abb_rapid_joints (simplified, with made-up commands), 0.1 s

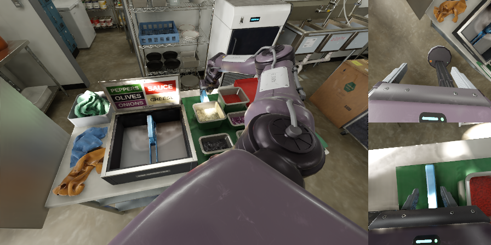R joints 92 74 -122 60 -43 5 -61, 497 -681 135, 30 -22 -93, -60 -80 0, 54. L joints 0 147 32 114 -82 62 137, 366 251 535, 0 0 -100, 0 -100 0, 110. Torso joints 924. Base. Head -47 52. Camera 107 -58 729, 42 -45 -79, -73 -68 0
T_ROB_R: MoveAbsJ [91.5,74.2,-122.0,59.7,-43.2,4.8,-60.7], v10, fine, tool0;
T_ROB_R: g_MoveTo 53.9;
T_ROB_L: MoveAbsJ [0.3,146.5,32.3,114.0,-81.5,62.1,136.7], v10, fine, tool0;
T_ROB_L: g_MoveTo 110.0;
Set_torso [924.4];
Set_base [0.0,0.0,0.0];
Set_head [-46.9,51.6];

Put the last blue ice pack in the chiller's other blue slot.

T_ROB_R: MoveAbsJ [89.5,71.8,-122.0,55.2,-41.7,7.2,-60.4], v200, fine, tool0;
T_ROB_L: MoveAbsJ [0.5,146.4,32.2,114.2,-81.6,62.1,136.7], v10, fine, tool0;
Set_base [0.0,-0.1,0.0];
